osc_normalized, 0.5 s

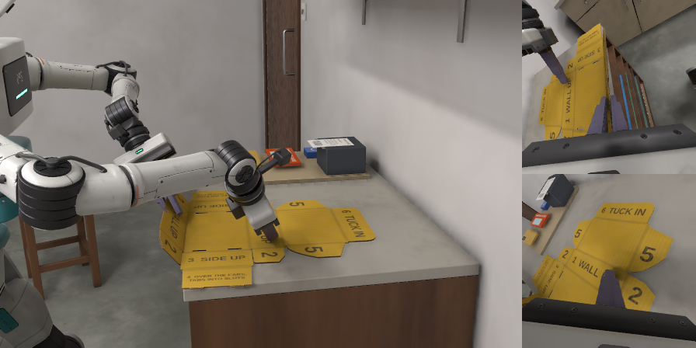R 627 -165 861, 34 55 -76, 24 -83 -50, 0. L 435 -36 874, 39 -51 -77, -88 3 -47, 10. Base. Camera 433 -1237 1337, 15 94 -31, 99 -17 -2

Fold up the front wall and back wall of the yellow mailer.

[0.000, 0.000, 0.000, 0.000, 0.000, 0.000, 1.00, 0.077, -0.004, 0.026, 0.023, 0.559, -0.002, 0.93, 0.000, 0.000, 0.000]
